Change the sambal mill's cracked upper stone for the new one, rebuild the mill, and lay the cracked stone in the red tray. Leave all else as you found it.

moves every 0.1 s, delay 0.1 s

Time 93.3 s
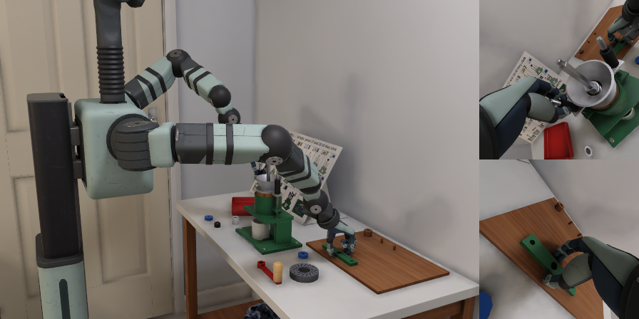C514 R572647561502600500591498542040t513513604i520565605m505565605r492534555e517555505 L514600610500600500406500466010t513471604i520448605m505449605r492466551e447515638

hold
R497495498t499494500 L500489499t501482493r500499498
R497482498t499495500 L500477499
R499464498t500501500e500479490 L500463499e488486499
R498452499t500499499i500499500m500499500e498473489 L499454500e485483499
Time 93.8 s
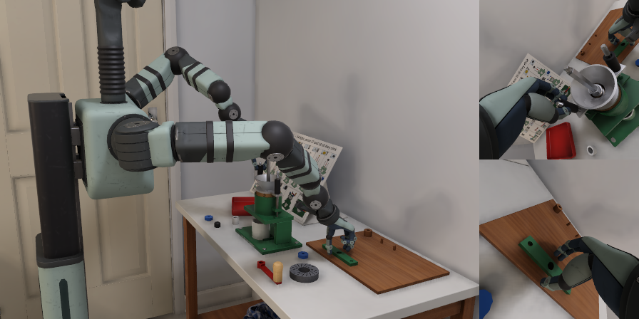C514 R572642561502600500591499542045t512507605i520565605m505565605r492534555e517553504 L515594610500600500406500466010t512471604i520448605m505449605r492465548e446513638

R499447500t501503499i500495500m500496500e496469490 L498452507500501500500r500499499
R499447500500499500500t500506499e495469493 L496460517500503500500
R499448500t500506500e494472493 L494481532500505500500
R499447501500499501500t500506500e493474494 L492503544500506500500
R498447501499499501500t500505500 L491519549500507500500
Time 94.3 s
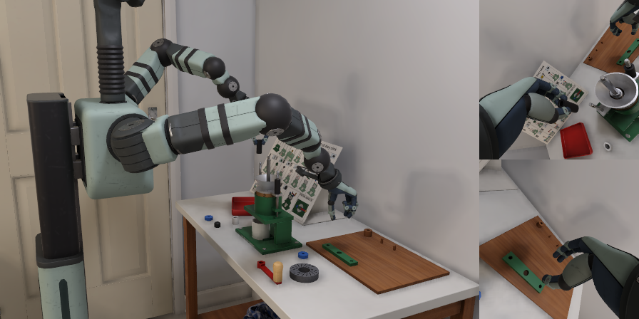C514 R572615561502600501590498543035t512513604i520560605m505561605r492534555e514537498 L513577619500600500404500471009t512471604i520448605m505449605r492464547e435507642

R495448502499498500500t500501500 L492527544500507500500
R489449505500498500500t501506500i500497500m500496500r500500499 L493537532500508500500
R482453508t500502500i500500501m500500501r500500501 L495545520500508500500
R472460513500498501500t500506500i500498500m500498500r500500499 L497551509501507500500
R464470517t500499500i500502500m500502500r500500501 L499552503501507499500
